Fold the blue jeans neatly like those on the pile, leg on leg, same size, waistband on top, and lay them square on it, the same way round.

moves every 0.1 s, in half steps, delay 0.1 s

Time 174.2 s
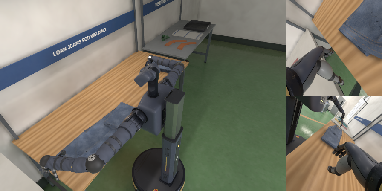C539 R490752627486597479448475418046t515516624i521577625m504577626r488578622l473579609e570712615 L337778404509597478567477429096t515512623i521395624m504394625r488393622l471396602e422713381

L508492559510564487500
L512490559513564490500e462528533
L516486558515562492500e470516530
L518484558517560494500e470520532
L519482554518558496500e470522532
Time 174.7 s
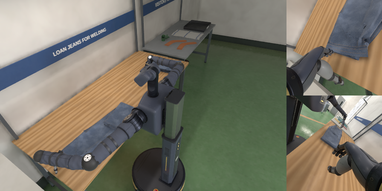C539 R490752627486597479448475418046t515516624i521577625m504577626r488578622l473579609e570713615 L340775420507598484513483402096t515512623i521395624m504394625r488393622l471396602e413720390

L521484548518554496500e474514530
L518480544518550498500
L517480538518546500500
L517482534518540500500
L514484528516534498500
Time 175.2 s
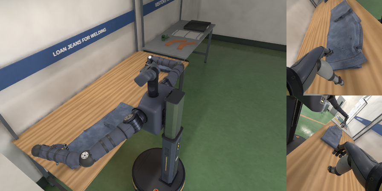C539 R490752627486597479448475418046t515516624i521577625m504577626r488578622l473579609e570712615 L345770433504600498466499406096t515512623i521395624m504394625r488393622l471396602e407723396

L511486523512528498500
L508490517510522501500
L508492511508514501500
L505494505504508499500
hold
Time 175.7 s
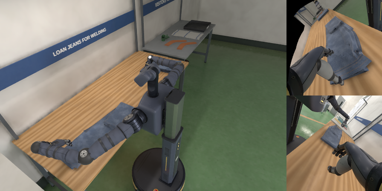C539 R490752627486597479448475418046t515516624i521577625m504577626r488578622l473579609e570712615 L348767438504600507447508415096t515512623i521395624m504394625r488393622l471396602e405725400

hold
hold
L500506500t500488501i500507501m500508500r500507500l501505503
L502512498t500483501i500512501m500512500r500512500l501508505
L502514498t500485501i500513500m500512500r500511500
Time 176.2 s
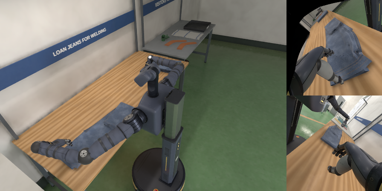C539 R490752627486597479448475418046t515516624i521577625m504577626r488578622l473579609e570712615 L348768438505600507447509416085t515501624i521402626m504401625r488400622l472400605e405725400

L501514496t500494500i500511500m500512500r500511500l500507503
L501516496t500497500i501500500m500501500l500506502
L503518496t501487500i500504501m500502500r500506500l500505502
L502518498t500497500i500504500m500504500r500502500l500503501
L502518498i500504500m500505500r500503500
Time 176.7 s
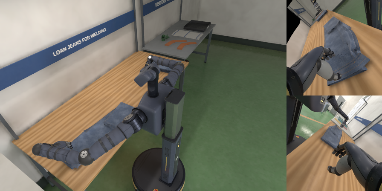C539 R490752627486597479448475418046t515516624i521577625m504577626r488578622l473579609e570712615 L349773437505600507447509416061t515488624i521413626m504410625r488412622l473412610e405726399

L502520498i500502500m500504500
L501520496i500501500m500502500l499499499
L502520498e498500500
L502522500l500499500e498498500
L500522500
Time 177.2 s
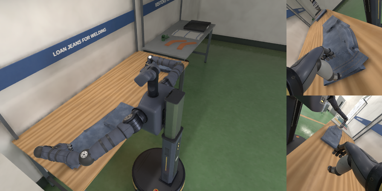C539 R490752627486597479448475418046t515516624i521577625m504577626r488578622l473579609e570712615 L349778437505600507447509416062t515492624i521415626m504414625r488414622l472411609e406727399

L500520500
L500520500l500501500
L500520498
L500520500
L500518500
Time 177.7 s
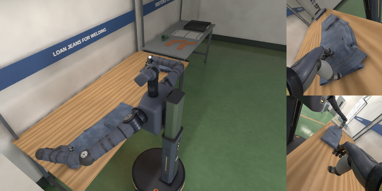C539 R490752627486597479448475418046t515516624i521577625m504577626r488578622l473579609e570712615 L349784437505600507447509416062t515492624i521415626m504414625r488414622l472412609e406729400

L500516500
L500516500
L500514500
L500512500
L500508500
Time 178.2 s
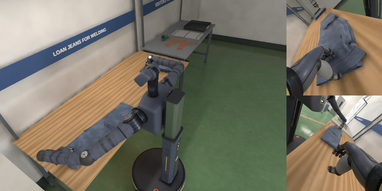C539 R490752627486597479448475418046t515516624i521577625m504577626r488578622l473579609e570712615 L349788437505600507447509416062t515491624i521415626m504414625r488414622l472412609e405730401

hold
hold
L500506500t500495500i500503500m500504500r499504500l500504500
L502508502i500504500m500505500l500505500
L503508504502500498500t500495500i500504500m500505500r500505500l500504500
L503508506t500495500i500504500m500505500r500505500l500504500
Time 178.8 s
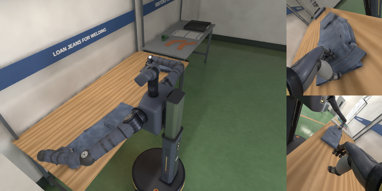C539 R490752627486597479448474418046t515516624i521577625m504577626r488578622l473579609e570712615 L349788437504600507447508416057t514490624i521418626m504418625r487418622l472417609e405730401

L503508506i500505500m500505500r500505500l500504500
L505508505504500497500t500494501i500505500m500505500r500505500l500504500
L505506505i500505500m500505500r500506500l500504500
L505508507i500506500m500505500r500506500l500504500
L505508507t501495500i500506500m500506500r500506500l500504500
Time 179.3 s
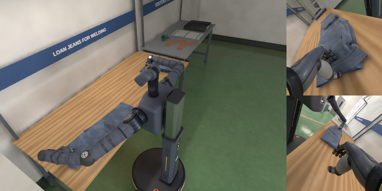C539 R490752627486597479448474418046t515516624i521577625m504577626r488578622l473579609e570712615 L350788438505600508447510416048t514489625i521426626m504425626r487427622l472423609e406730400

L505508505504500497500t501500500i500506500m500506500r500506500l500504500
L503508506i500507500m500506500r500506500l500505500
L505508505503502496500i500507500m500506500r500506500l500505500
L505508507503502496500i500507500m500506500r500506500l500505500
L503510508503500496500t501498500i500507500m500506500r500506499l500505500
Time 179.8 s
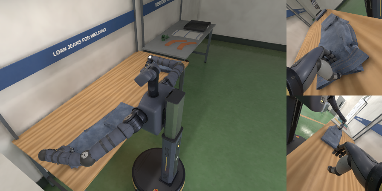C539 R490752627486597478448474418046t515516624i521577625m504577626r488578622l473579609e570712615 L351787440506599510447512416043t514492625i521435626m504434626r487437622l472431609e406731400

L505510507505500495500i500507500m500506500r500506499l500506500
L505510507505500495500i500508499m500506499r500506500l500506500
L505510505505500495500t501497500i500508499m500506499l500506500
L505510505507500495500i500507499m500506499r500505500l501506500
L505512505509500493500i500506500m500505500r500506500l501506500
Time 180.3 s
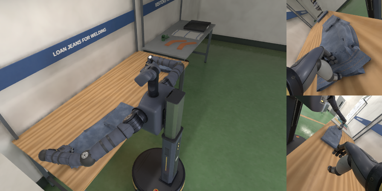C539 R490752627486597479448474418046t515516624i521577625m504577626r488578622l473579609e570712615 L352787441507599513447515416037t514496624i521446626m504443625r487445622l472440609e406731400

L505512505509502493500i500505499m500505500r500506500l500506500
L503514506507502493500i500506498m500505500r500506500l500506500
Li500504499m500505500l500506500
Lm500505500l500505500
Lt501489500i500499500m500501499
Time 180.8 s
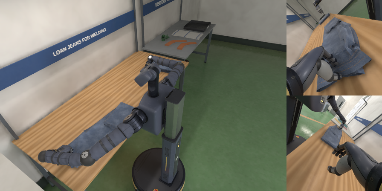C539 R490752627486597479448474418046t515516624i521577625m504577626r488578622l473579609e570712615 L352787441510598516448519417029t515495624i521452625m504450626r487453622l472449610e406732401

Lt501474498i499506498m500504498
Lt503460493i498514494m500508496
Lt504454487i497517491m501512495
Lt504462487
Lt505464487i498516491
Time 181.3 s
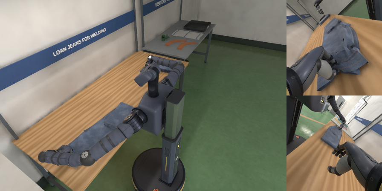C539 R490752627486597478448474418046t515516624i521577625m504577626r488578622l473579609e570712615 L352787442510598517448520417005t514476623i521456623m503454624r487453622l472451610e405732402

Lt505463486
hold
L502510502
L503502504
L503494506
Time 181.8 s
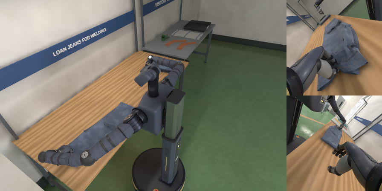C539 R490752627486597479448474418046t515516624i521577625m504577626r488578622l473579609e570712615 L352787442511598518448521417005t514474623i521454624m503454625r487453622l472451610e405732401

L505484507
L505474507
L505468507t505465486
L505466507
L505466507
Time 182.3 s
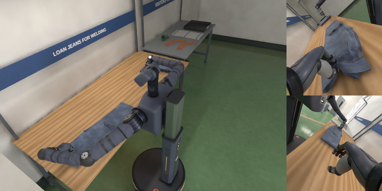C539 R490752627486597479448475418046t515516624i521577625m504577626r488578622l473579609e570712615 L353780444511598517448521417004t514473623i521454624m503453625r487453622l472451610e406730399

L505466507
L505464509
L508464511
L510464513498500500500
L508466513
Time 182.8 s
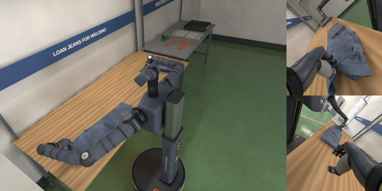C539 R490752627486597479448475418046t515516624i521577625m504577626r488578622l473579609e570712615 L355771446511598517448520417004t514473623i521454624m503453625r487453622l472451610e407727397

L508466513498500502500
L510466515
L510468515
L510470515
L510472515498500500500e501488496
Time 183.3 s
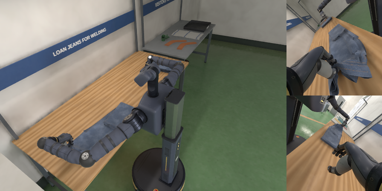C539 R490752627486597479448475418046t515516624i521577625m504577626r488578622l473579609e570712615 L358762450510598516447519417004t514473623i521454624m503453625r487453622l472451610e408724395

L508474515e501484496
L508478513e503488496
L508480511500500502500e500496498
L505488507
L502496502
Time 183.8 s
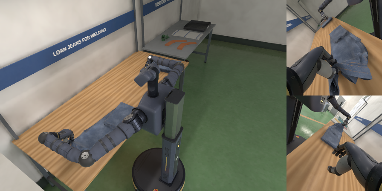C539 R490752627486597479448475418046t515516624i521577625m504577626r488578622l473579609e570712615 L359757453509598515447518417004t514473623i521454624m503453625r487453622l472451610e408722395

hold
hold
hold
L500500500498500500500
hold
hold
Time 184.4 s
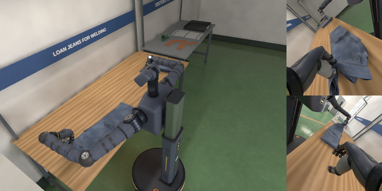C539 R490752627486597479448475418046t515516624i521577625m504577626r488578622l473579609e570712615 L359757453509599514447517417004t514473623i521454624m503453625r487453622l472451610e408722395

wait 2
L505484507
L510472517498500502500
L513466520496500503500
L515464520
L515462522498500502500
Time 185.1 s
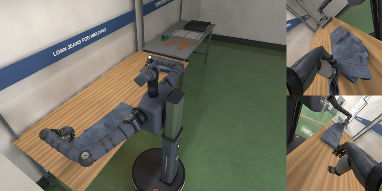C539 R490752627486597479448475418046t515516624i521577625m504577626r488578622l473579609e570712615 L361752456508599513447515417004t514473623i521454624m503453625r487453622l472451610e408721395

L515464522496500503500
L515464524
L518464528496500503500
L518462530496500503500
L518464530496500503500
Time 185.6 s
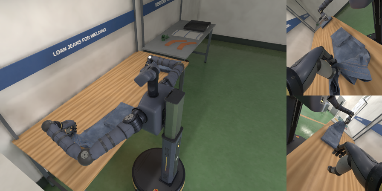C539 R490752627486597479448475418046t515516624i521577625m504577626r488578622l473579609e570712615 L366742463506599510447511416004t514473623i521454624m503453625r487453622l472451610e406720397

L520464530
L520466532496500503500
L521466534496500503500
L523468535496500503500
L525470537496500503500
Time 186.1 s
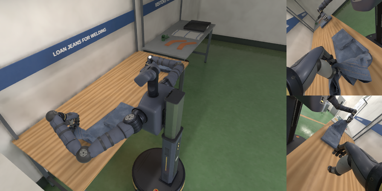C539 R490752627486597479448475418046t515516624i521577625m504577626r488578622l473579609e570712615 L371733471504600507447508416004t514473623i521454624m503453625r487453622l472451610e403719401

L525472539494500503500e487492520
L526474541495500505500e483488524
L528474543493500505500e482492529
L530474546493500505500e478492535
L529474549493500505500e479488537
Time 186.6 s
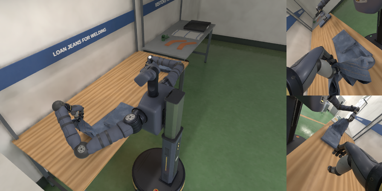C539 R490752627486597479448475418046t515516624i521577625m504577626r488578622l473579609e570712615 L378726482500600501446501416003t514471623i521454624m503453625r487453622l472451610e398717408

L531476548493500505500
L533476550493500505500
L533478552493500505500
L535480554493500505500
L535482554491500505500
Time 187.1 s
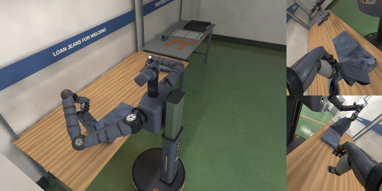C539 R490752627486597479448475418046t515516624i521577625m504577626r488578622l473579609e570712615 L386720496496600493447492416003t514471623i521454624m503453625r487453622l472451610e393713420

L533484554491500505500
L533490554493500505500
L535494552493500507500
L533498552491500507500e491480552
L533500552491500507500e493480551
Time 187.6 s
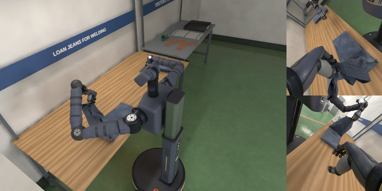C539 R490752627486597479448475418046t515516624i521577625m504577626r488578622l473579609e570712615 L395717510490598485447482417003t514471623i521454624m503453625r487453622l472451610e389709435

L535504552491500505500e495480553
L535508554491500505500e496488561
L533512554491500507500e498492563
L533514552491500507500e502486558
L533516550491500505500
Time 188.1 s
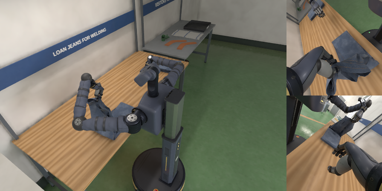C539 R490752627486597479448475418046t515516624i521577625m504577626r488578622l473579609e570713615 L404720524485596476449471419003t514471623i521454624m503453625r487453622l472451610e388705451

L533516550491500505500
L531518548493500507500
L528518545493500507500
L528518543491500505500
L528520541491500505500
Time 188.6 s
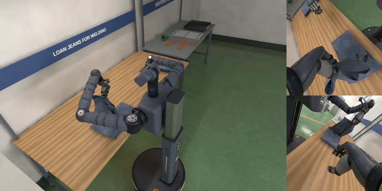C539 R490752627486597479448475418046t515516624i521577625m504577626r488578622l473579609e570713615 L412725536480592468450462422003t514471623i521454624m503453625r487453622l472451610e391703467

L525520539493500507500
L525522537493500507500
L523524535493500505500
L523526533493500505500
L520528532493500505500e517484538
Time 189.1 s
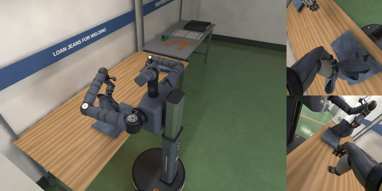C539 R490752627486597479448475418046t515516624i521577625m504577626r488578622l473579609e570713615 L418731546475588461453453425002t514471623i521454624m503453625r487453622l472451610e395703479

L520528530493500505500e516476530
L518528528493500505500e516486530
L518530526493500505500
L515532524493500505500
L515532524495500505500
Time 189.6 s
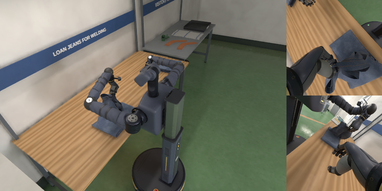C539 R490752627486597479448475418046t515516624i521577625m504577626r488578622l473579609e570712615 L423739554471584454455446429002t514471623i521454624m503453625r487453622l472451610e399701488

L515530522495500505500
L515526518495500505500
L508516511
hold
hold
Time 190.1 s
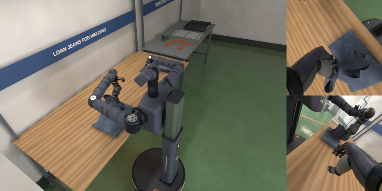C539 R490752627486597478448474418046t515516624i521577625m504577626r488578622l473579609e570712615 L426746558468581450457441431002t514471623i521454624m503453625r487453622l472451610e402703494

hold
L502498500
hold
L504498499
hold
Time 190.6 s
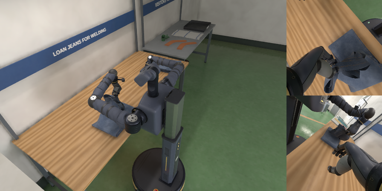C539 R490752627486597478448474418046t515516624i521577625m504577626r488578622l473579609e570712615 L426746558468581451457441431002t514471623i521454624m503453625r487453622l472451610e402703493

L502496500
hold
hold
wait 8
L503506504498500500500
L507512507496500501500
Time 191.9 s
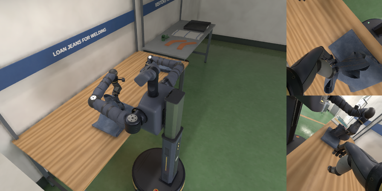C539 R490752627486597479448475418046t515516624i521577625m504577626r488578622l473579609e570712615 L426745558468581451457441431002t514471623i521454624m503453625r487453622l472451610e403703494

L509514509494500503500
L510516511
L512518511496500503500e512494515
L510518511494500503500e514488514
L510518511495500505500
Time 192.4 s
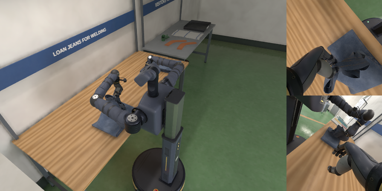C539 R490752627486597479448475418046t515516624i521577625m504577626r488578622l473579609e570712615 L429750561467578447458438434002t514471623i521454624m503453625r487453622l472451610e406702499

L512522511495502505500
L512522511
L512524511496500503500
L510524511495500505500
L510524511493500505500
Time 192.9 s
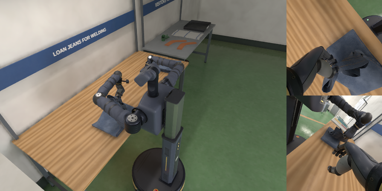C539 R490752627486597479448475418046t515516624i521577625m504577626r488578622l473579609e570712615 L431756564464575444460433437002t514471623i521454624m503453625r487453622l472451610e410705504

L510524511495500505500
L509526509494500503500
L509524507494500503500
L509524507495500505500
L507524507495500505500
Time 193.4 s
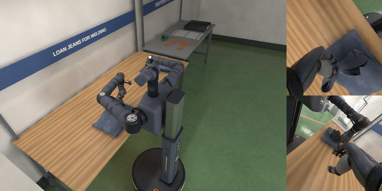C539 R490752627486597479448475418046t515516624i521577625m504577626r488578622l473579609e570712615 L434763566462570440463428441002t514471623i521454624m503453625r487453622l472451610e415708509

L507522507494500503500
L507522507494500503500
L505520505496500503500
L504518503496500503500
L504516503496500503500
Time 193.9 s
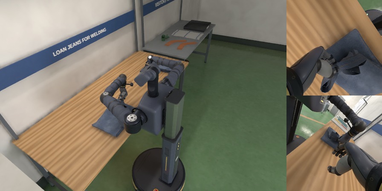C539 R490752627486597478448475418046t515516624i521577625m504577626r488578622l473579609e570712615 L435769568460566436465425445002t514471623i521454624m503453625r487453622l472451610e419712513

L504510501
hold
hold
hold
hold
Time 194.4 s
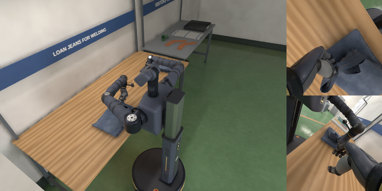C539 R490752627486597478448475418046t515516624i521577625m504577626r488578622l473579609e570712615 L436771568459564435465423446002t514471623i521454624m503453625r487453622l472451610e420712513

hold
L498500500
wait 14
Lt504468487
Lt504472489i498513493m501505496r500497500l499497500
L502500502502500500500t502488497i500491502m500489500r499486502l498488501
L503502504t501507501i500479502m500476501r499476501l499476501
